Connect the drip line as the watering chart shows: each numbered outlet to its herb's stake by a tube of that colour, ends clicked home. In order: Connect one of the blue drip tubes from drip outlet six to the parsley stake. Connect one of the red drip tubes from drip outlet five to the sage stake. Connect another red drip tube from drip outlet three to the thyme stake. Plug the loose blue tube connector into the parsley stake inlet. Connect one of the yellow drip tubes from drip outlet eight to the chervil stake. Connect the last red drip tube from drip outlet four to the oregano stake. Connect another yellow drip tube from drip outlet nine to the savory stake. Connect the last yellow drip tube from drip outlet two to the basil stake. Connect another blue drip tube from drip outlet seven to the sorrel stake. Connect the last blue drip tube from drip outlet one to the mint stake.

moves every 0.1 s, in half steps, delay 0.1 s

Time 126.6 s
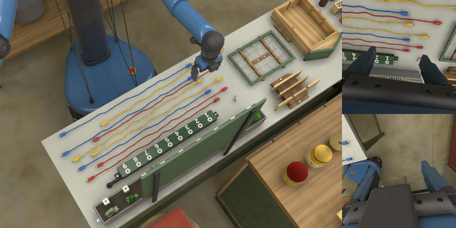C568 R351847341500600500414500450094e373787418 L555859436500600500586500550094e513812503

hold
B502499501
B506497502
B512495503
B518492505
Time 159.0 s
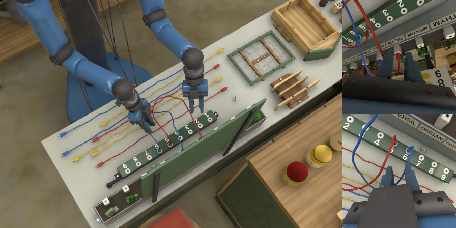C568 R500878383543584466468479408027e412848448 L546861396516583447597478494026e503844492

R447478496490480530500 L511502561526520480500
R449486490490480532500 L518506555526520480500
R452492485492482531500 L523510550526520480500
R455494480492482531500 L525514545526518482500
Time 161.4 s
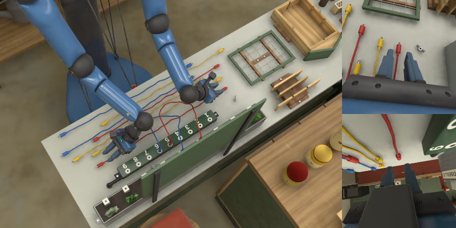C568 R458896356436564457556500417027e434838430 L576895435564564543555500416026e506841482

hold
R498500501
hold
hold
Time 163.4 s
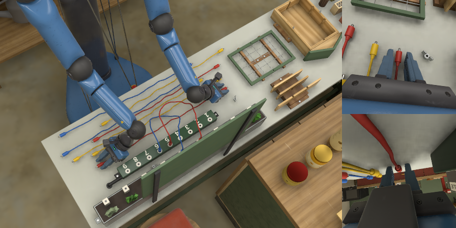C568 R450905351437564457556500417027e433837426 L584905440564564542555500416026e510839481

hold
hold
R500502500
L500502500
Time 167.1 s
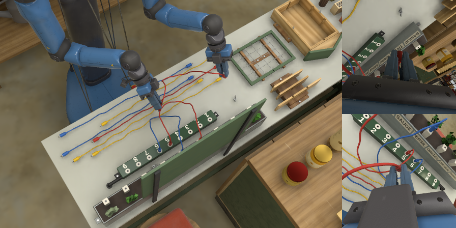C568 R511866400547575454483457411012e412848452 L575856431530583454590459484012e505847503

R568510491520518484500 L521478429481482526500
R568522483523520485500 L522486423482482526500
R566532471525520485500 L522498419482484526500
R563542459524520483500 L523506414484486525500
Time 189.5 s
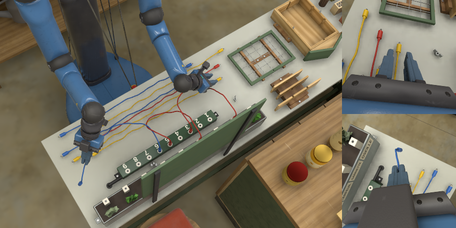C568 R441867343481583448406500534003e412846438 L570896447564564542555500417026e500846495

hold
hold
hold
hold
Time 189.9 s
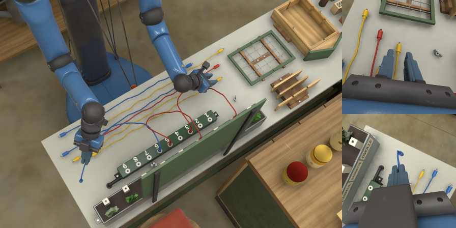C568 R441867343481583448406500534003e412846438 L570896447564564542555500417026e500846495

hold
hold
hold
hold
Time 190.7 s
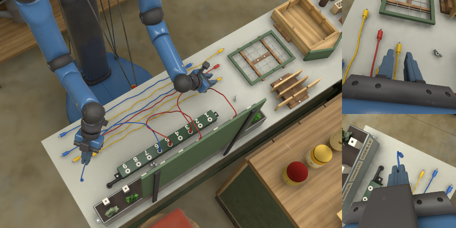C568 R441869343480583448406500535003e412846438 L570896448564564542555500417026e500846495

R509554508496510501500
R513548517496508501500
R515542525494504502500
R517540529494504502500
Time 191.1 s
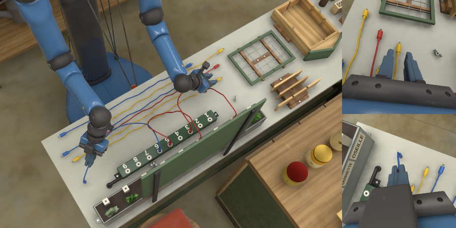C568 R443880345475581447409500542003e412847440 L570896447564564542555500417026e500846495

R517538529494504502500
R516542527495504504500
R515542523495502504500
R512544521494502502500
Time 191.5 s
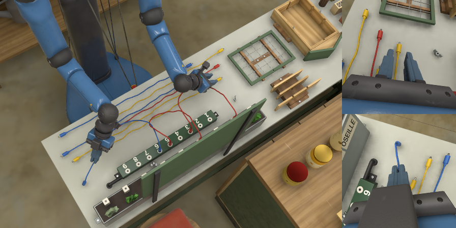C568 R446889351472578444411500545003e411847444 L570895448564564542555500417026e500846495

R510544522494502502500
R510540522496502501500
R509532516496502501517
R507518509
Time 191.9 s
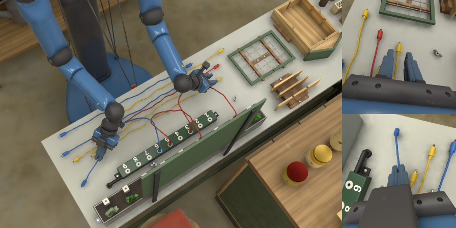C568 R449899355469575441411500546003e411848446 L570896447564564542555500417026e500846495

hold
hold
hold
hold
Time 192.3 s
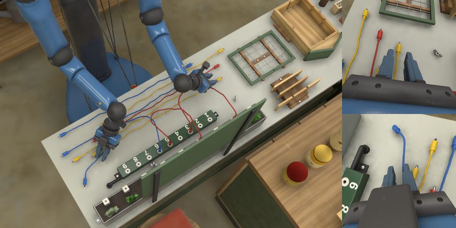C568 R450901356469574441412500547020e411848446 L570896447564564542555500417026e500846495

hold
hold
hold
hold
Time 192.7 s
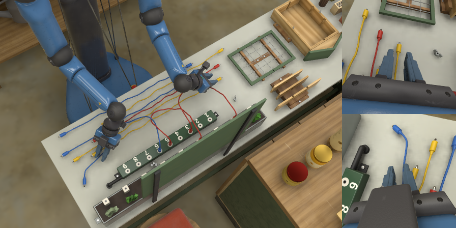C568 R450901356469574441412500547020e411848446 L570896448564564542555500417026e500846495

hold
hold
R502476499504498499500
R506450500509494495500
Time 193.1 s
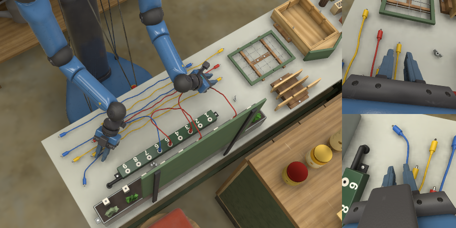C568 R450901356469574441412500547020e411848446 L570896447564564542555500417026e500846495

R520434498513490494500
R532430497513488494500
R538444495512480497500
R539466497512470499518
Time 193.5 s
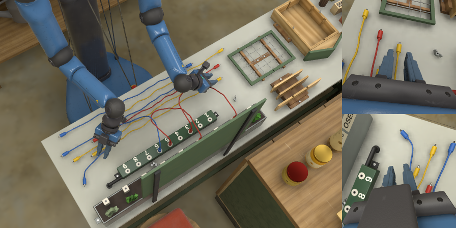C568 R454888356476580445409500540020e412847445 L570895448564564542555500417026e500846495

R543478498512466499500
R548482499510466499500
R552484500510466499500
R556486499510466497500
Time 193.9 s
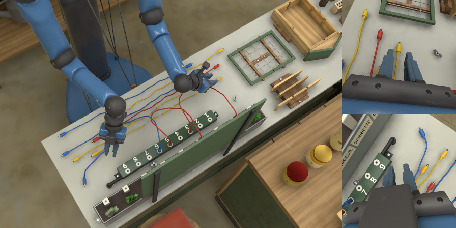C568 R464882356490585448401498517024e415847442 L570896447564564542555500417026e500846495

R558490498510466497500
R558494498510466499500
R556498499510466499500
R555504497510466499500
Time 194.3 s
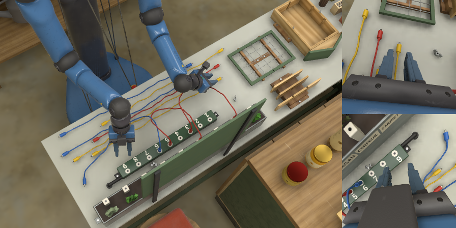C568 R477880355504589454400499490038e419845437 L570896447564564542555500417026e500846495

R564516492508466500500
R574530489507468502500
R575540487507468504500
R571544486507468502500
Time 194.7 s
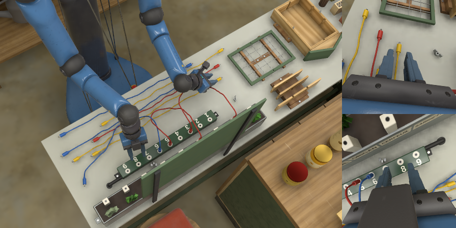C568 R491884354514592463406500465038e427841431 L570895448564564542555500417026e500846495

R563542488506472500500
R552534491506478500500
R528518496502486501500
hold
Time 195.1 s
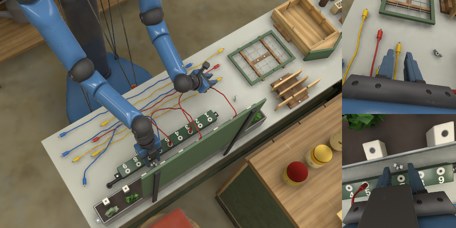C568 R505893351519594471416500446038e436835423 L570896447564564542555500417026e500846495

R498500501
hold
hold
hold
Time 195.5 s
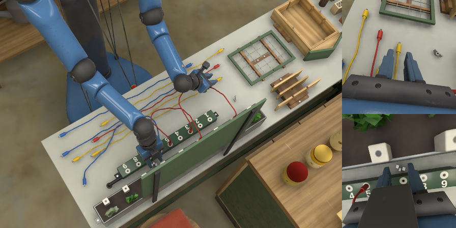C568 R506894351519594472417500444038e437834422 L570895448564564542555500417026e500846495

hold
R501500498
hold
R500500500
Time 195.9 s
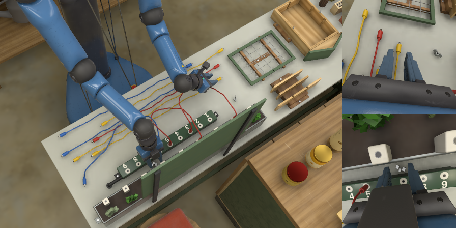C568 R506894350519594472417500444038e437834422 L570896447564564542555500417026e500846495

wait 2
R499518498
R501538496
R503546495
R503546497
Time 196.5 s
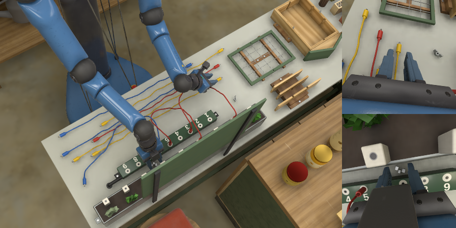C568 R506898350519594472417500444038e437833421 L570896448564564542555500417026e500846495

R500538500
R500524500
hold
R500502500
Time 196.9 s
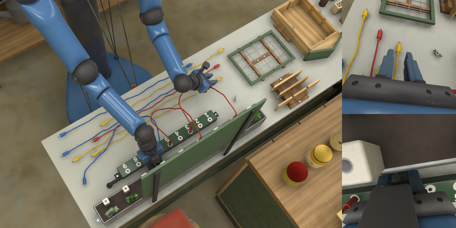C568 R507907350519594472417500444038e439831420 L570896447564564542555500417026e500846495

hold
R500502500500500500497
hold
hold
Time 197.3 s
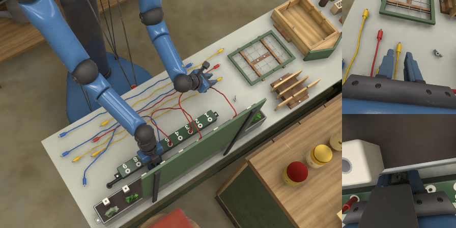C568 R507906350519594471417500444038e439832420 L570896448564564542555500417026e500846495

R500502500500500500496
hold
R500502500500500500497
hold
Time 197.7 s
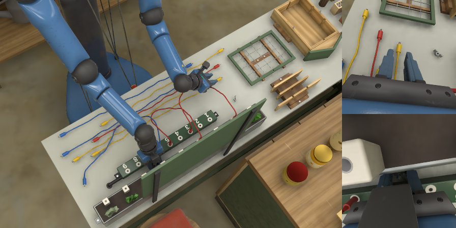C568 R507906350519594471417500444032e439832420 L570895448564564542555500417026e500846495

R500502500500500500497
hold
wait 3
R500480500
R500456500
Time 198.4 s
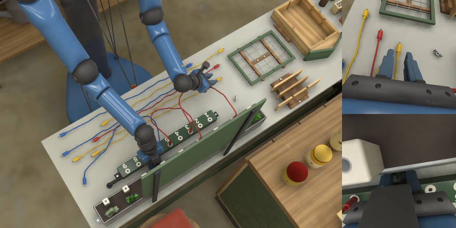C568 R507906350519594472417500444031e439832420 L570896448564564542555500417026e500846495

R498438501
R493434504
R485440504500492500500
R478454504500480500500
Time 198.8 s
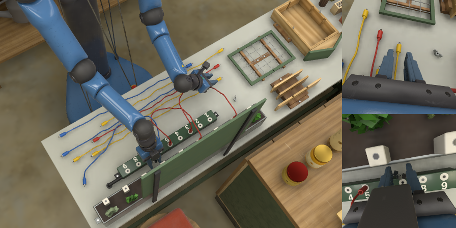C568 R506893350520594472418500443031e437834422 L570896448564564542555500417026e500846495

R476472503502472499500
R478486502500466500500
R474492505501464502500
R472492504501464502500
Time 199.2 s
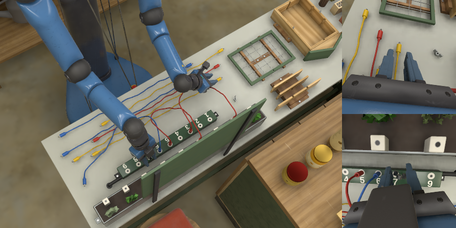C568 R500887351526594477433500426031e432837423 L570896447564564542555500417026e500846495

R470494504500464500500
R469494507500464500500
R469494507500464500500
R468494505500464500500
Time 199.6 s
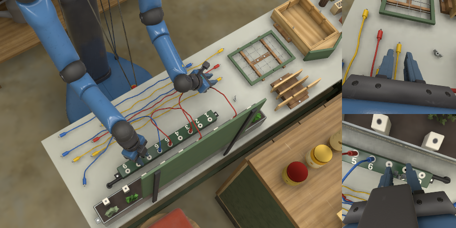C568 R494885352531594485456500410031e427838423 L570896448564564542555500417026e500846495

R468494505500466500500
R469494507500466500500
R469496507500464500500
R471498506500464500500
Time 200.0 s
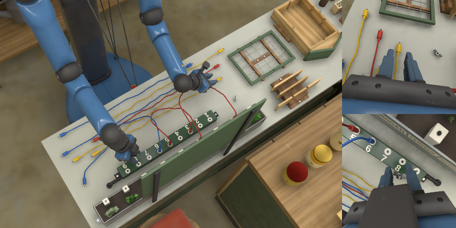C568 R487884353534594494482500402031e423840423 L570896447564564542555500417026e500846495

R473500506500464500500
R474504505500464500500
R477506507501464502500
R479508508501464502500
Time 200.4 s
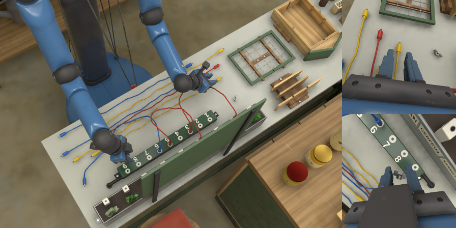C568 R481885355534594503510500401031e421840422 L570896447564564542555500417026e500846495

R481508507500464500500
R481510507500466500500
R481512507500464500500
R481514507500464500500
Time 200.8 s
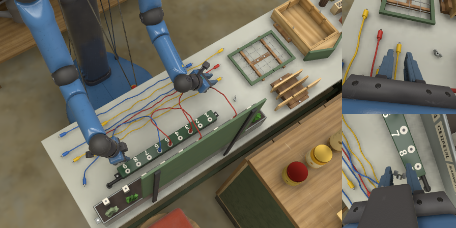C568 R476887356532594513537500407031e420839420 L570896447564564542555500417026e500846495

R483514507500464500500
R483514507500464500500
R483514507500466500500
R483514507500466500500
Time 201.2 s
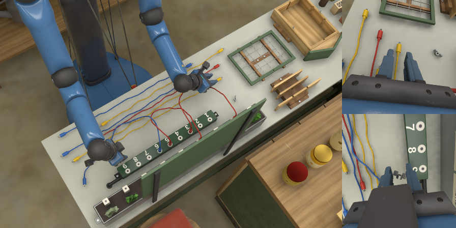C568 R472891358527594521562500421031e420838417 L570896447564564542555500417026e500846495

R483514507500464500500
R485514506500464500500
R487514504500464500500
R487514504501466502500
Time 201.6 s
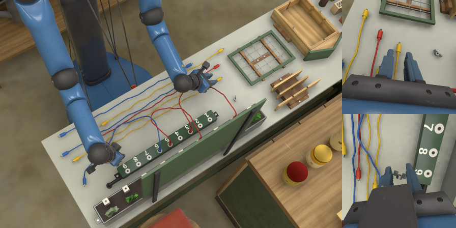C568 R469894359521594528581500441031e421836415 L570896447564564542555500417026e500846495

R485522506501470502500
R485530504498478501500
R490538503498490501500
R496542501500498500500
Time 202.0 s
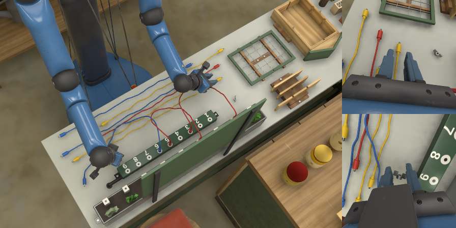C568 R466900360514594531591500459031e422835413 L570896447564564542555500417026e500846495

R498534501
R498522501
R500510500
hold
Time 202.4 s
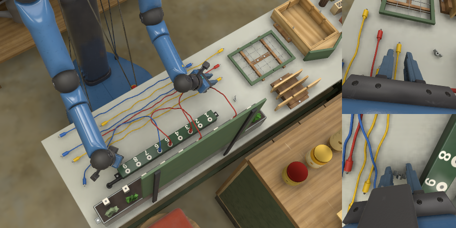C568 R465906360514594532591500459031e423834412 L570896447564564542555500417026e500846495

hold
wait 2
R500500500500498500510
hold
hold
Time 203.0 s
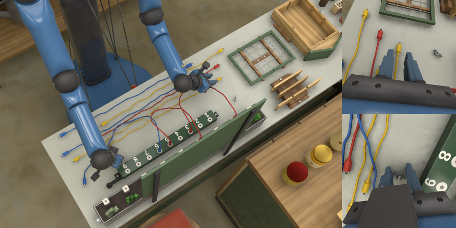C568 R466907360514594531591500459031e423834412 L570896447564564542555500417026e500846495

hold
hold
hold
R500492500495502504500
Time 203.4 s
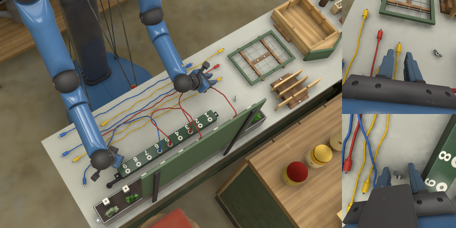C568 R466907360514594531591500460041e423834411 L570896447564564542555500417026e500846495

R500476500488504508500
R501468502479506514500
R500472500474508518500
R500482500472510518500
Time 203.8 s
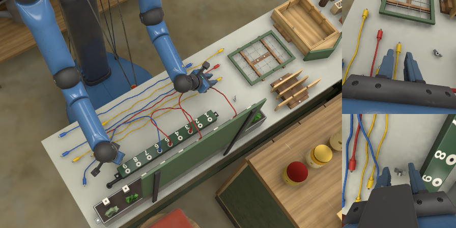C568 R466902360507598519590502456041e422837417 L570896447564564542555500417026e500846495

R500490500473510520500
R500494500473508520500
R502494499471508521500
R502496499471508521500
